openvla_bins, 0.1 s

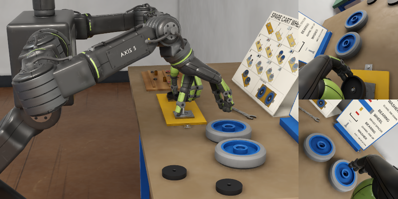R 124 21 1161, 2 95 30, 94 -12 32, 96, tips 15 -12 123, 21 106 124, 4 106 125, -13 107 122, -28 104 102. L 107 -14 1470, 2 95 30, -68 -21 71, 51, tips 15 -10 124, 24 -76 126, 7 -76 125, -10 -43 56, -22 -42 50. Base. Camera 508, -2 -95 -31

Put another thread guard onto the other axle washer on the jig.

128 128 128 128 128 128 255 128 128 128 128 128 128 128 128 128 128 128 128 128 128 128 128 134 131 128 128 128 97 128 128 128 128 128 128 128 128 128 128 128 128 128 128 128 128 128 128
